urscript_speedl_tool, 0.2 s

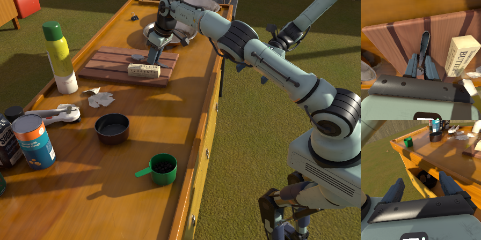R 240 557 894, -68 32 -65, -69 0 72, 90. L -100 596 1056, -32 94 13, -49 -5 -87, 22. Camera 1531, 0 65 76, 100 0 0

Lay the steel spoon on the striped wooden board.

speedl(in_tool([0.000, 0.000, 0.000, 0.00, 0.00, 0.00]), a=5) # right
rq_move(10) # right
speedl(in_tool([0.000, 0.005, -0.066, 0.00, 0.00, 0.00]), a=5) # left
rq_move(177) # left
